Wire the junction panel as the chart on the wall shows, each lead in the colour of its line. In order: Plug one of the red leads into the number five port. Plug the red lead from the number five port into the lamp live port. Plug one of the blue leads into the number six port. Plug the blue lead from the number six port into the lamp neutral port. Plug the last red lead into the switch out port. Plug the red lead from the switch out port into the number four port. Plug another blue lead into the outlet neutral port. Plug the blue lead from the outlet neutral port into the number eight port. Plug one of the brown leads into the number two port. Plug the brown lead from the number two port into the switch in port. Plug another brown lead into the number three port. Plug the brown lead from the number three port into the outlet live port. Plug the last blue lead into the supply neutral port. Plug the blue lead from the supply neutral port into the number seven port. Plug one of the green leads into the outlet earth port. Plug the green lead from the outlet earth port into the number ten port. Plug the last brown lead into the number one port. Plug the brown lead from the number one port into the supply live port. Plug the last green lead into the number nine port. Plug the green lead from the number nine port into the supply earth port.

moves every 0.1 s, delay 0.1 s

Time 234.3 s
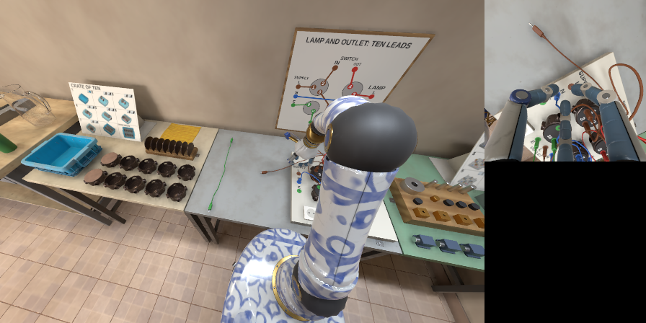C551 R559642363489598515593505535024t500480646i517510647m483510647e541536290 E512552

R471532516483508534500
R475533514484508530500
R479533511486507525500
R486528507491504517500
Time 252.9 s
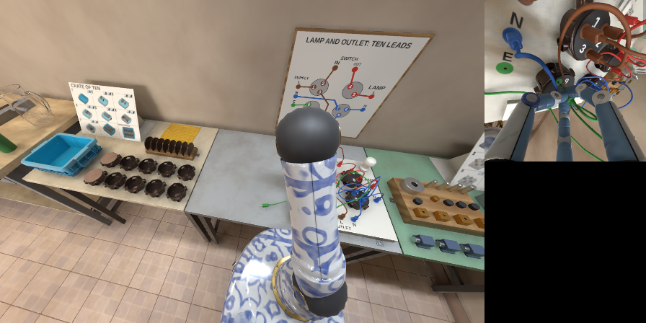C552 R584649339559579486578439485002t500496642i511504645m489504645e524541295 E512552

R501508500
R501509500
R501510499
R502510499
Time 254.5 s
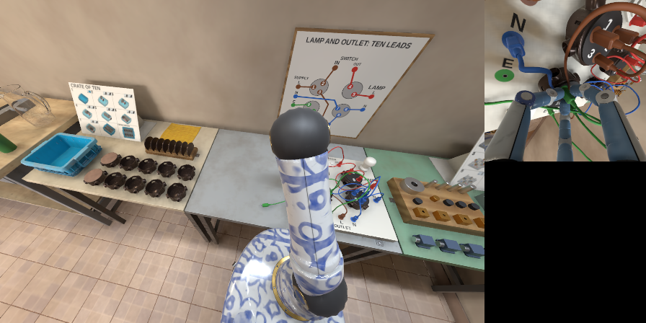C551 R584654339559579486578439485016t500489643i516509646m484509646e523544299 E512552

R495496501t500482506i501500500m499500500
R489489502t500482506i499499500m501499500
R484480503t500484505
R483468503t500493502
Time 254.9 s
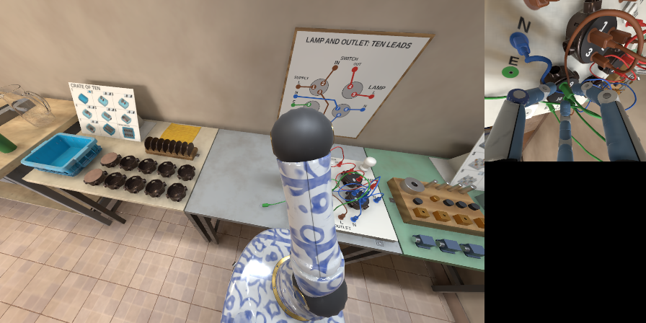C552 R581650339559579486578439485030t500472648i518510647m482510647e523542296 E512552

R482460503500500503500t500503500
R478463499499499513500t500510498
R473472494498497525500t500511498
R469495487498496535500t500507498
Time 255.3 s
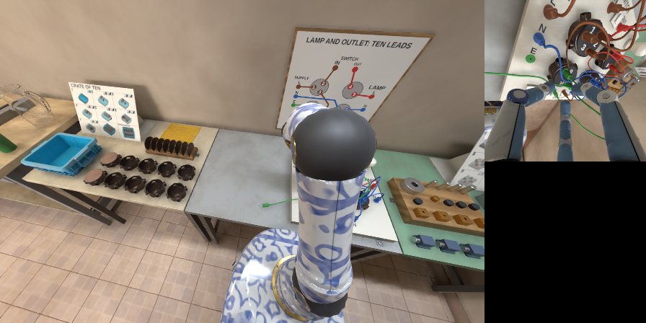C552 R572635340549586487585450487027t500475648i517510647m483510647e528535284 E512552

R467518483499495540500
R466530482500494543500t500501499
R467532482502493543500
R467533483504494544500
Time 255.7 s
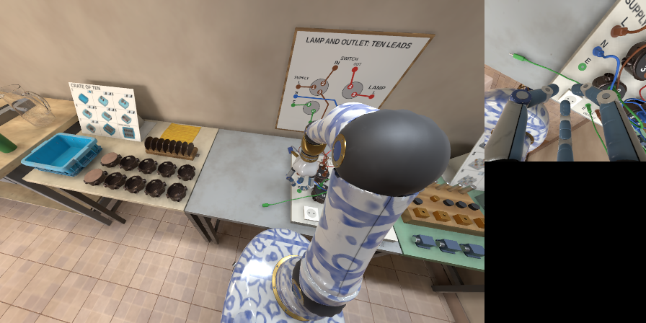C551 R556643333495599488600504496024t500480647i517510647m483510647e539531278 E512552

R468534483505495543500
R473533486506496538500
R479531489506497531500
R486527492504498519500
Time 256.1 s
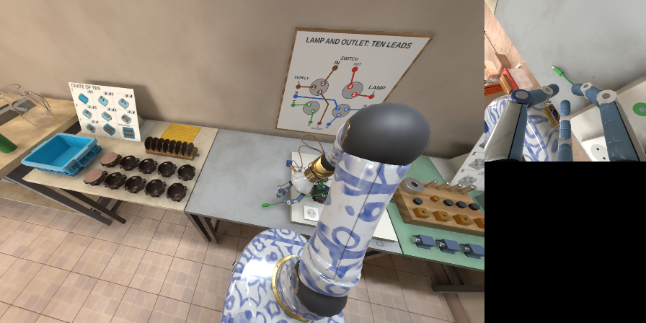C551 R541656326443582492582558505024t500480646i517510647m483510647e549537291 E512552

R493520495
R497512497500500502500
R499505499
hold
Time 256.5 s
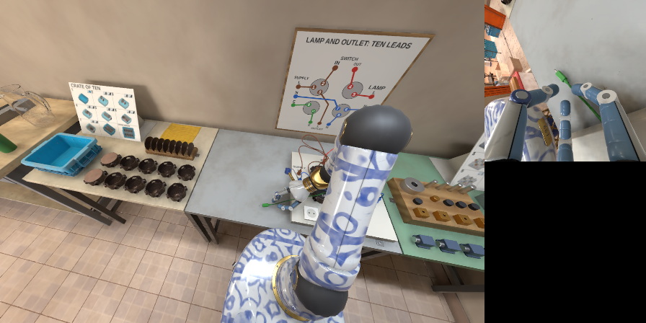C551 R538663325434575492574566508024t500480646i517510647m483510647e556544300 E512552

hold
R484504501495501497500
R469509503490502494500
R471513501e479505511
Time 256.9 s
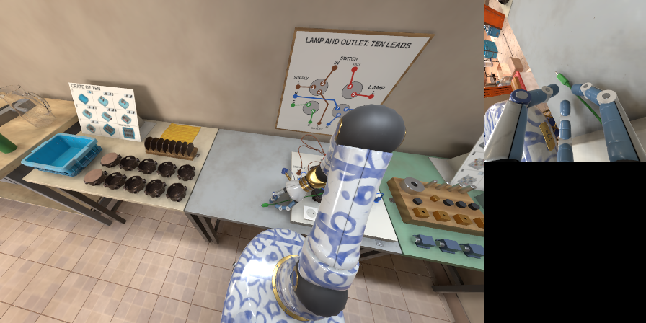C551 R533665325436576489576565504024t500480646i517510647m483510647e554544301 E512552

R483514498497501499500e490507511
R493512497
R497508499500500500500
R499504499
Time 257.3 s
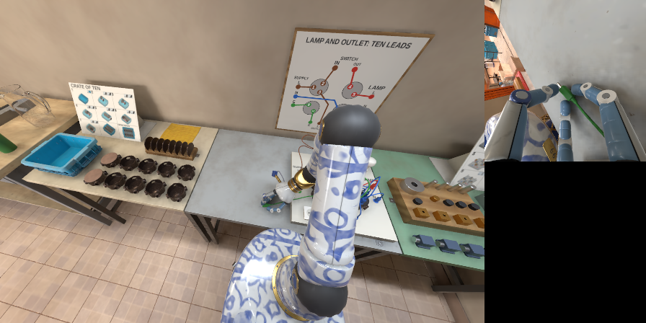C552 R527670324437577486578563499023t500480646i516509646m483510647e549547306 E512552

hold
Ri502504501
hold
R499501500500500500500t500502500i499502501m503499500
R500501500t500508500i497501501m505497500
R500502499t500505500
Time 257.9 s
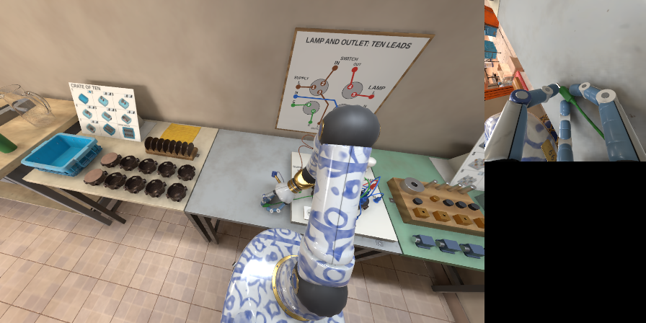C551 R527671325438577486578563500021t500480646i516507645m483509647e549547306 E512552

R500502499t500505500i497500501m505497500
Rt500501500i500503501m502500500
Rt500510495i489496494m513494492
Rt500519489i477490485m524487483
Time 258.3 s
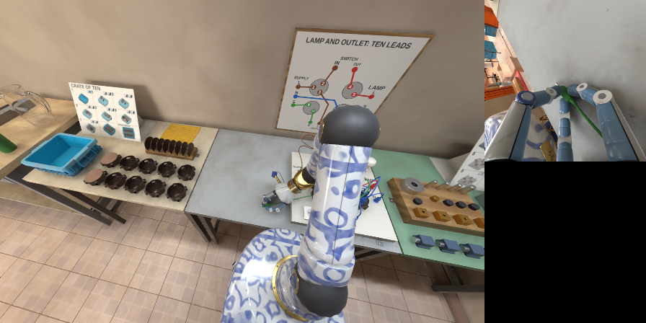C551 R527671325438577486578563500013t500486647i513505646m487506647e549548306 E512552

R500500500t500524484i470486477m531483474
R501498500t500522486m530484476
R501498500t500519488i472488479
R500496500m530485476
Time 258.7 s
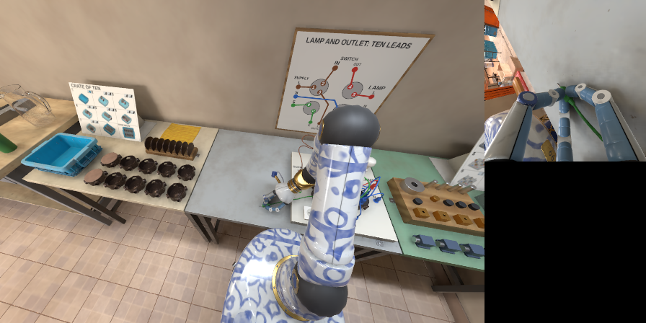C551 R527671324438577486578563500005t500492643i511503644m489505645e549547306 E512552

R500492500t500516490i471489478m531485475
R500487500500500499500
R500479500501500494500
R502472501502499487500
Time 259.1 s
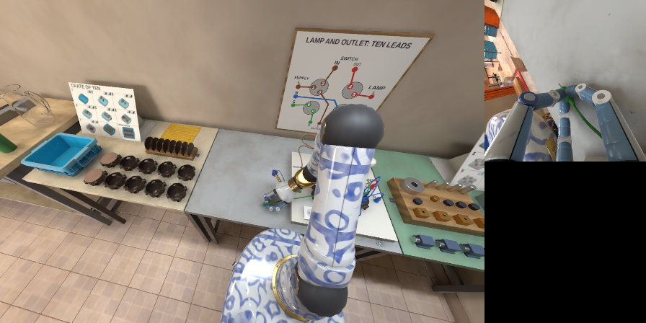C552 R527667324438577486578562500005t500493643i511503644m489505646e548545303 E512552

R509468504503499480500
R519468509503499474500t500515491m531486475
R527471512503498471500
R532473514504498469500t500514491i470490477m532486474
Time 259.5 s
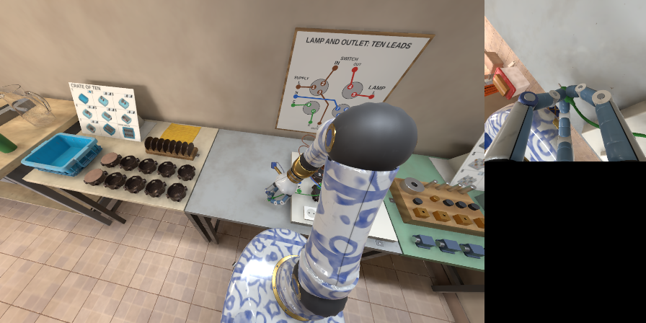C551 R532655326462592489592539503004t500493643i511503644m489505646e540534285 E512552

R535472516504499468500
R535473516504499467500
R535474516504498466500
R534478515504498467500
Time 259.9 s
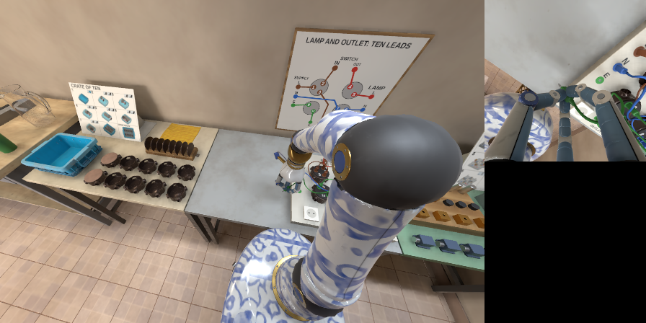C551 R547644332506600494600494505004t500494643i511503644m489505646e536529273 E512552

R530495513504499467500
R524514512504499467500t500513492i469491476
R515529509503498475500
R509537504502498485500t500512493m533486473
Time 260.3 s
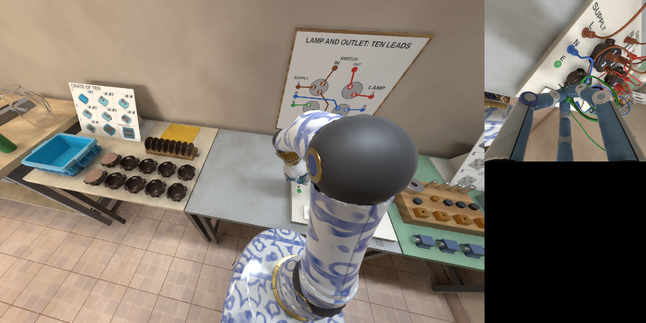C551 R561641338550586500586450505004t500494643i511503644m489505646e528532278 E512552

R505533501501499493500
R503523500
R501512500
R501505500i468491475m533486472
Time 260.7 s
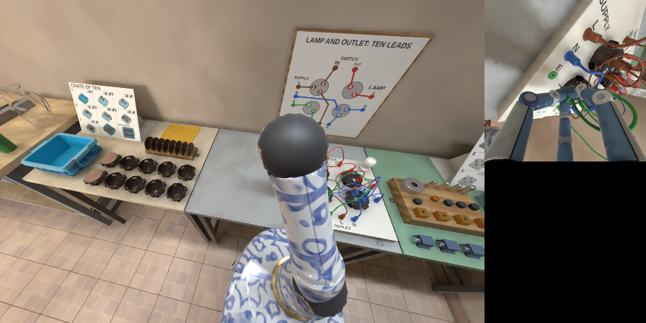C552 R564654339562579501578438506004t500494643i511503644m489506646e517540289 E512552

R500502500
hold
Rt500511494m534486472
hold
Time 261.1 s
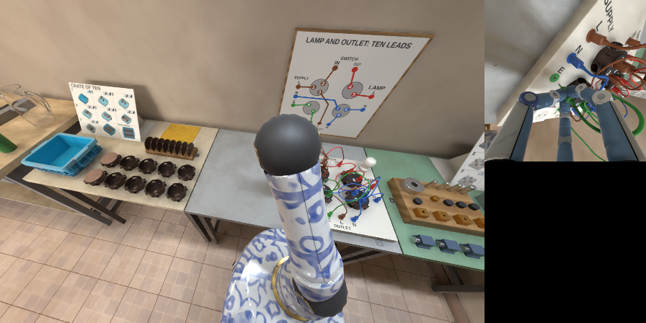C552 R564656339562579502578438506005t500493643i511503644m489506645e516541290 E512552

hold
R501504500500500502500
R501508500500500503500
R501508501t500510495i467492475
R500505500
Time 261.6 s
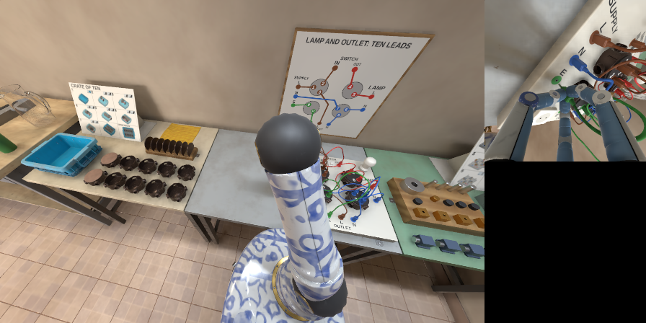C552 R564658339560580502580440506005t500493643i511503644m489506645e516541291 E512552

R500505500
R500506500
R500508500
R501509500t500509495i467493476m533487473
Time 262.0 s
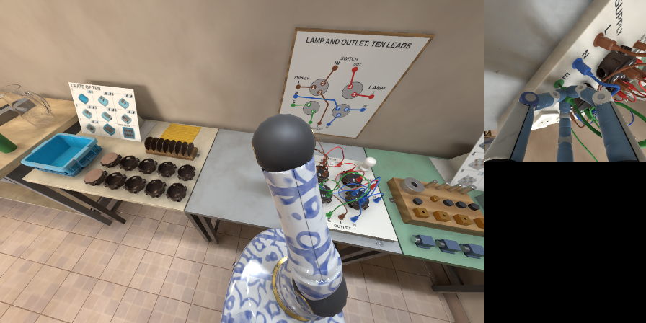C552 R564660339560580502580440506005t500494643i511504644m489506646e515543293 E512552

R502511500
R502510500
R502510500t500506497m534487473
R503509500i467491475
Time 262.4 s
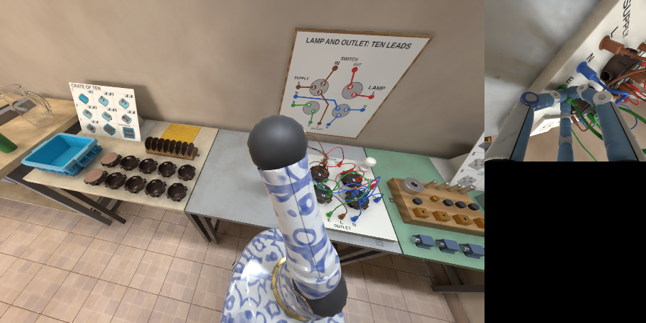C551 R564664339560580502580440506005t500495643i511506644m489507646e514545295 E512552

Rt500515489i473485479m529482476
R503506500500500501500
hold
Rt500513491
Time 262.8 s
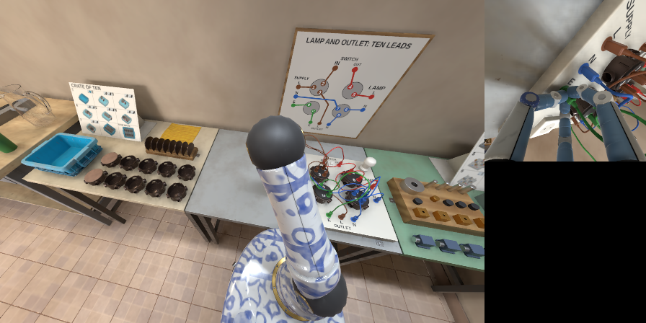C551 R564664339559580502580440505003t500496641i511505644m489506645e513545296 E512552

Rt500510494i479489486m523487484
R503504500t500503498i492496496m509496496
R503503500t500499500i500501500m500501500
R503502500t500498500i501501500m499501500
R503501500t500497501i501501500m499501500
R503500500t500497501i501501500m499501500
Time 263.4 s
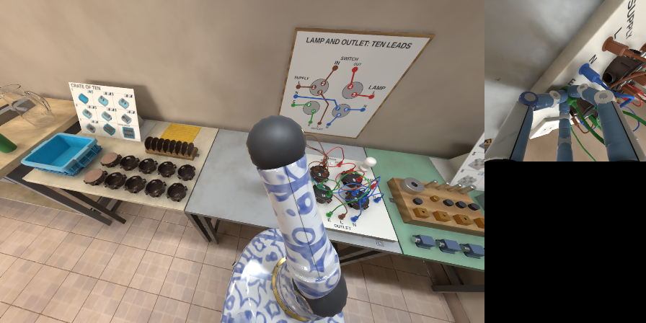C551 R564664339559581502580441506006t500496640i513506644m486506646e514545296 E512552

R502499500t500491502i505504500m496504500
R500497500t500479504i512509501m489508500
R497494500t500471505i517511502m485510501
R490487499t500475504i516510502m485509501
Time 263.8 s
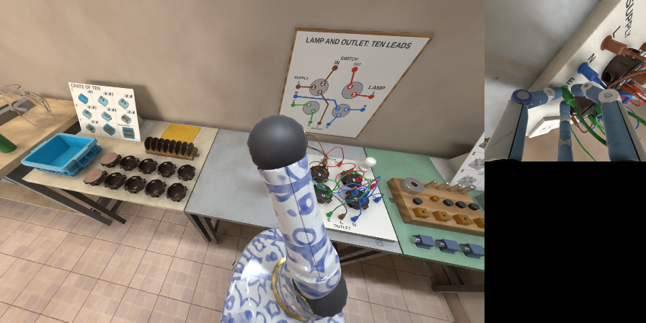C552 R564664339559581502580441505026t500483643i520511645m480511646e514545295 E512552

R485480499t500477503i510506501
R483469499498498503500t500483501
R481460498496495507500t500496500
R471461496494492511500t500504500m499501500
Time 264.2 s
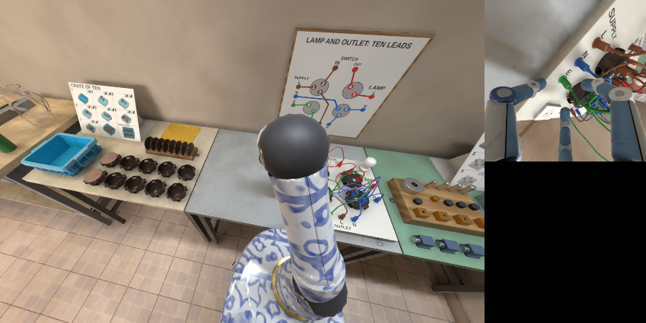C552 R558653339557582502582443508062t500456646i532518646m468518647e517539288 E512552

R458468494492489513500
R447479492492488515500
R439488490493487516500
R437493490494487516500t500501500
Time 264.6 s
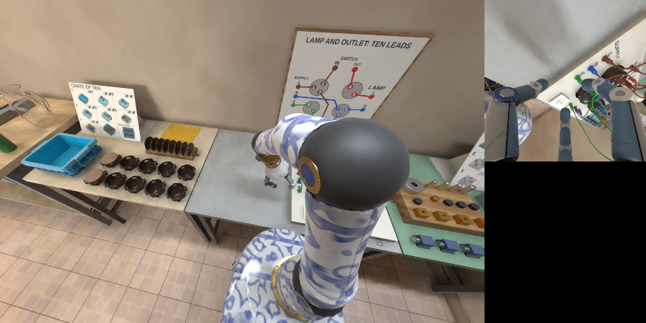C551 R538641336539592502588462527060t500462646i533519646m468519647e527531275 E512552

R438495490494487516500
R447496491496491512500
R457496493498495507500
R470497495499498504500
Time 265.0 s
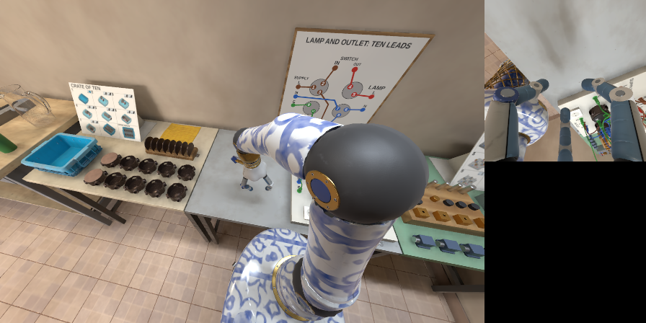C552 R513639332522598501588480543059t500462646i533519646m468519647e528530271 E512552

R483499496499499502500
R492500498
R497500500
hold
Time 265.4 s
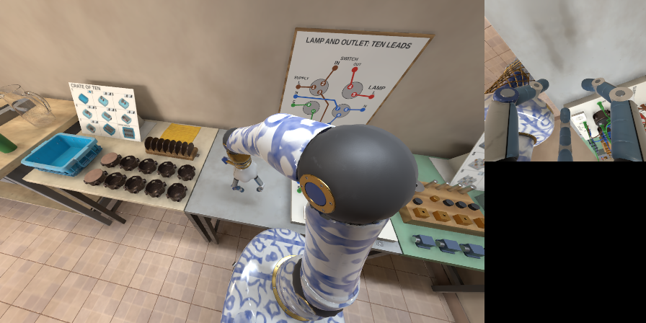C551 R506638330520598500588482545059t500462646i533519646m468519647e526530271 E512552

hold
hold
hold
hold
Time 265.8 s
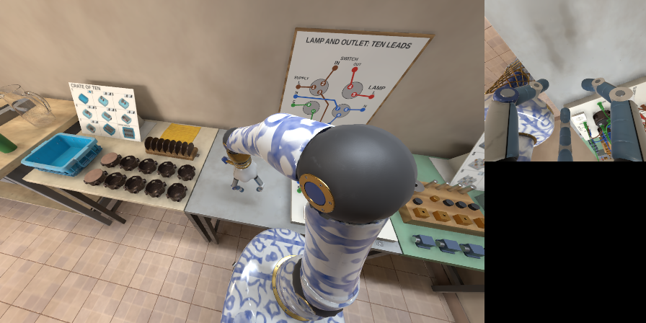C551 R507638330519598500588483545059t500462646i533519646m468519647e526530271 E512552

hold
hold
hold
hold
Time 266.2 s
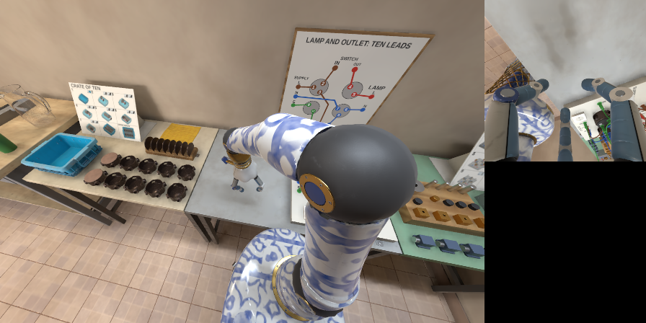C551 R507638330519598500588483545059t500462646i533519646m468519647e526530271 E512552

done
